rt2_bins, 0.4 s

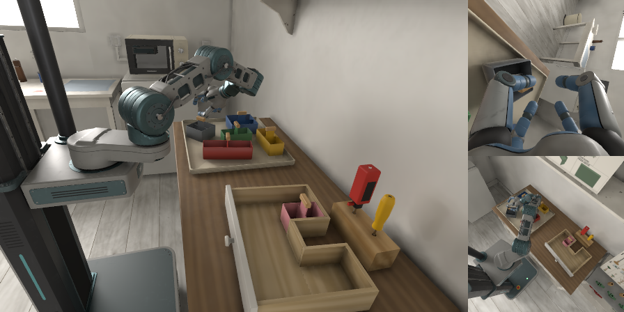R 439 417 168, -50 64 -58, 30 76 57, 58, tips 0 -38 158, 38 0 157, 0 39 158, -38 0 158. Base. Camera 266 -742 562, 25 84 -49, 97 -26 5

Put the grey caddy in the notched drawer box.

0 126 135 117 130 128 131 163 128 128 128 128 128 128 128 128 128 128 128 128 128 128 128
